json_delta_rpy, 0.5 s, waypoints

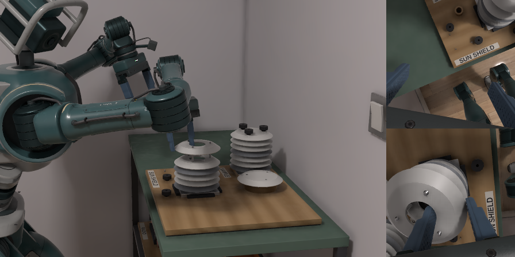R 414 -88 148, 14 -1 -99, -99 5 -14, 42. L 345 116 240, 32 -12 -94, -63 -77 -11, 110. Base. Camera 77 -1545 582, 24 94 -25, 97 -24 0

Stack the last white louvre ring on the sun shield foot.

{"right": {"position": {"x": -0.3, "y": 0.2, "z": -21.9}, "grip": 0.25}, "left": {"position": {"x": 0.5, "y": -0.2, "z": 0.2}}, "base": {"forward": 0.0, "left": 0.1, "turn_left": 0.0}}
